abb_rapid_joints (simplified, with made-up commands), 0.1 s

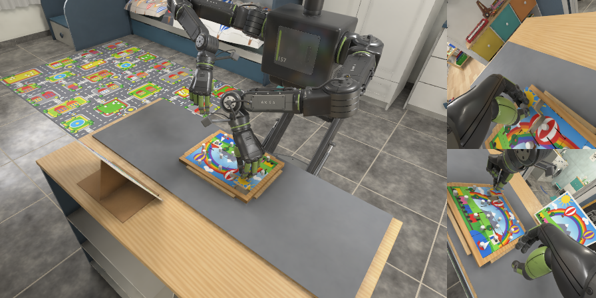R joints 117 60 -123 133 -116 48 -126, 405 -166 138, 0 0 -100, 87 50 0, 22, tips 15 28 124, 24 66 125, 7 65 125, -10 40 66, -21 39 59. L joints 89 13 -102 82 66 -105 139, 528 98 73, 1 -1 -100, -35 -94 1, 5, tips 15 -37 125, 24 -55 126, 7 -58 126, -10 -40 64, -21 -39 58. Torso joints 302. Base. Camera 1093 455 732, -60 -47 -65, -63 78 3
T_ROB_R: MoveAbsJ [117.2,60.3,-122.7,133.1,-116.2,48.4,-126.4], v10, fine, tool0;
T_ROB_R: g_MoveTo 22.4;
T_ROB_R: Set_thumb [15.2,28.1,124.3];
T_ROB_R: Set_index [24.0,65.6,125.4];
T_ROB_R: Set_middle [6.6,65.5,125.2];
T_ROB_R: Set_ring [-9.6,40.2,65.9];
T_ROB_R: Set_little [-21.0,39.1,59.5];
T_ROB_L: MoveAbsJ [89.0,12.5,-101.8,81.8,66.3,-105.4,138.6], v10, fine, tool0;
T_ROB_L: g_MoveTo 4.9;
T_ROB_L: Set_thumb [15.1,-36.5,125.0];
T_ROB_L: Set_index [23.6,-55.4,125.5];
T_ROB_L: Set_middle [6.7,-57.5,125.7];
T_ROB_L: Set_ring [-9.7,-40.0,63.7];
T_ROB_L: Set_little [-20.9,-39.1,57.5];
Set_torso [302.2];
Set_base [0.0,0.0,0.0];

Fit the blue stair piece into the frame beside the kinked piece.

T_ROB_R: Set_thumb [15.4,28.3,124.2];
T_ROB_R: Set_index [24.4,65.9,125.4];
T_ROB_R: Set_ring [-9.7,40.3,65.4];
T_ROB_R: Set_little [-20.7,39.1,59.5];
T_ROB_L: MoveAbsJ [88.4,12.2,-101.9,80.9,66.6,-105.5,138.4], v40, fine, tool0;
T_ROB_L: g_MoveTo 0.0;
T_ROB_L: Set_thumb [15.2,-40.2,124.1];
T_ROB_L: Set_index [23.1,-53.9,125.0];
T_ROB_L: Set_middle [6.6,-55.5,124.9];
T_ROB_L: Set_ring [-9.8,-40.1,64.4];
T_ROB_L: Set_little [-21.4,-39.1,58.0];
Set_base [0.1,0.0,0.0];
